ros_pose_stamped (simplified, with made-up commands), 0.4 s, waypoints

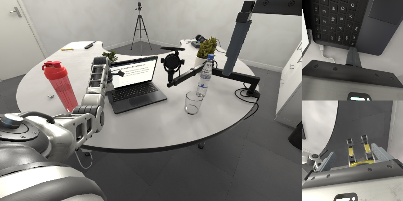R 341 28 383, 0 0 -100, 0 -100 0, 110. L 416 591 24, 0 -2 -100, -42 -91 2, 0. Camera 106 54 471, 61 50 -61, 64 -77 0
right_pose: {position: {x: 0.3405, y: 0.0277, z: 0.3829}, orientation: {x: -1.000, y: 0.000, z: 0.000, w: 0.001}}
right_gripper: {position: 0.1100}
left_pose: {position: {x: 0.4161, y: 0.5907, z: 0.0243}, orientation: {x: 0.976, y: -0.217, z: 0.001, w: 0.010}}
left_gripper: {position: 0.0000}

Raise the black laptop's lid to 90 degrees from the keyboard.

right_pose: {position: {x: 0.3402, y: 0.0286, z: 0.3827}, orientation: {x: -1.000, y: 0.000, z: 0.000, w: 0.000}}
left_pose: {position: {x: 0.4256, y: 0.5979, z: 0.0206}, orientation: {x: 0.973, y: -0.221, z: 0.073, w: -0.005}}
left_gripper: {position: 0.0150}
